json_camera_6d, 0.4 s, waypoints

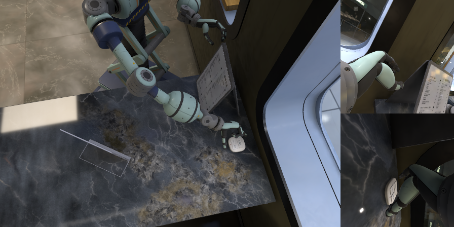R 307 128 1283, 38 85 37, 86 -48 20, 72, tips 15 -12 123, 15 106 124, 6 43 75, -10 40 66. L 222 -347 1292, 32 94 -11, -92 33 21, 34, tips 15 -22 124, 21 -71 125, 4 -71 125, -12 -72 122. Camera 1998, 0 -41 -91
{"right": {"position": [0.307, 0.128, 1.283], "rotation": [-0.349, -0.239, 0.906, 0.855, -0.476, 0.204], "gripper": 0.072, "thumb": [0.015, -0.012, 0.123], "index": [0.015, 0.106, 0.124], "middle": [0.006, 0.043, 0.075], "ring": [-0.010, 0.040, 0.066]}, "left": {"position": [0.222, -0.347, 1.292], "rotation": [-0.231, -0.032, -0.972, -0.919, 0.335, 0.207], "gripper": 0.034, "thumb": [0.015, -0.022, 0.124], "index": [0.021, -0.071, 0.125], "middle": [0.004, -0.071, 0.125], "ring": [-0.012, -0.072, 0.122]}}

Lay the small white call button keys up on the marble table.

{"right": {"position": [0.309, 0.142, 1.301], "rotation": [-0.348, -0.239, 0.906, 0.855, -0.477, 0.203], "gripper": 0.072, "thumb": [0.015, -0.013, 0.123], "index": [0.015, 0.106, 0.124], "middle": [0.006, 0.043, 0.075], "ring": [-0.010, 0.040, 0.067]}, "left": {"position": [0.222, -0.347, 1.292], "rotation": [-0.231, -0.032, -0.972, -0.919, 0.335, 0.208], "gripper": 0.034, "thumb": [0.015, -0.022, 0.124], "index": [0.021, -0.071, 0.125], "middle": [0.004, -0.071, 0.125], "ring": [-0.012, -0.072, 0.122]}}
